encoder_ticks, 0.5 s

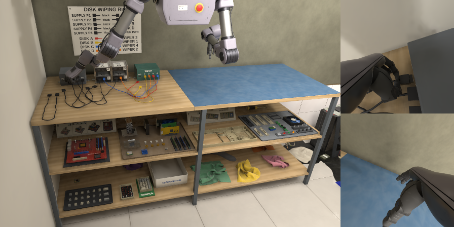R joints -27 6 134 -9 -72 24, 321 -321 188, 0 0 -100, 94 -34 0, 96, tips 15 -12 123, 26 105 124, 5 106 125, -16 106 122, -40 102 103. L joints -2 32 63 -6 -63 116, 339 655 29, 20 4 -98, 32 -95 3, 0, tips 16 -38 109, 21 -51 110, 5 -45 65, -12 -43 58, -28 -40 52. Torso joints 664. Base. Camera -1469 485 736, 85 -25 -47, -26 -96 3
1743,2116,3569,1941,1223,2324,96,15,-12,123,26,105,124,5,106,125,-16,106,122,-40,102,103,2024,2412,2766,1985,1326,3370,0,16,-38,109,21,-51,110,5,-45,65,-12,-43,58,-28,-40,52,664,0,0,2048

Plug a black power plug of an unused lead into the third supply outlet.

1746,2117,3568,1942,1222,2325,96,15,-12,123,26,105,124,5,106,125,-16,106,122,-40,102,103,2067,2399,2730,1969,1327,3356,0,16,-43,107,21,-46,107,5,-45,65,-12,-43,57,-28,-40,53,664,0,0,2048
